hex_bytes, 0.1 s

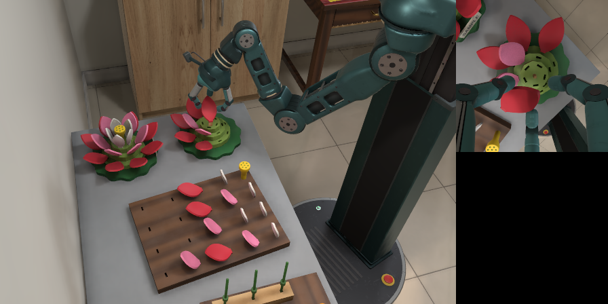R -24 898 1024, -13 98 15, 87 4 49, 51, tips 0 -34 153, 28 16 152, -31 18 153. Base. Camera 1057, 2 74 68, 100 -3 0

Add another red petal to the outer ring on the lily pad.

90C8CA8217C6810929A9E800800800800800800800800800800800800
